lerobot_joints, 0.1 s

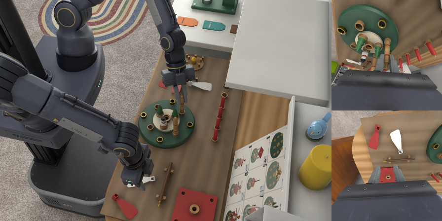R joints 15 26 4 103 -29 43 8, 473 -311 157, 14 0 -99, 0 100 0, 37. L joints 2 44 15 105 -23 19 -34, 508 42 113, 24 -41 -88, 87 50 1, 15. Torso joints 452. Base. Camera 672 -711 1106, -17 56 -81, 97 25 -3
{"right_j1.pos": 14.6, "right_j2.pos": 25.6, "right_j3.pos": 4.1, "right_j4.pos": 103.4, "right_j5.pos": -29.4, "right_j6.pos": 42.7, "right_j7.pos": 8.2, "right_grip.pos": 34, "left_j1.pos": 1.6, "left_j2.pos": 44.0, "left_j3.pos": 14.7, "left_j4.pos": 104.6, "left_j5.pos": -23.1, "left_j6.pos": 18.8, "left_j7.pos": -34.0, "left_grip.pos": 14, "t1.pos": 451.9, "forward.pos": 0.0, "left.pos": 0.0, "turn_left.pos": 0.0}

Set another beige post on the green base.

{"right_j1.pos": 14.6, "right_j2.pos": 25.6, "right_j3.pos": 4.1, "right_j4.pos": 103.4, "right_j5.pos": -29.4, "right_j6.pos": 42.7, "right_j7.pos": 8.1, "right_grip.pos": 34, "left_j1.pos": 1.6, "left_j2.pos": 44.1, "left_j3.pos": 14.6, "left_j4.pos": 104.6, "left_j5.pos": -23.1, "left_j6.pos": 18.8, "left_j7.pos": -34.0, "left_grip.pos": 25, "t1.pos": 451.8, "forward.pos": -0.1, "left.pos": 0.0, "turn_left.pos": 0.0}
